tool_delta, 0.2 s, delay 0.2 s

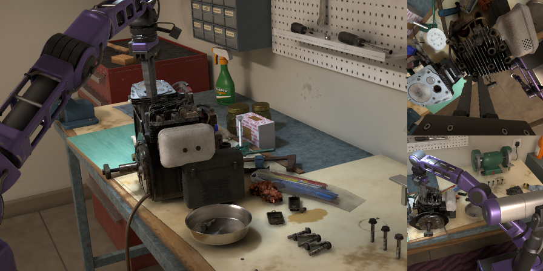R -161 396 1530, 2 100 7, -30 7 -95, 12. Camera 663, -2 32 95, 100 7 0

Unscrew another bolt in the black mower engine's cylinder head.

R500500497501501405488
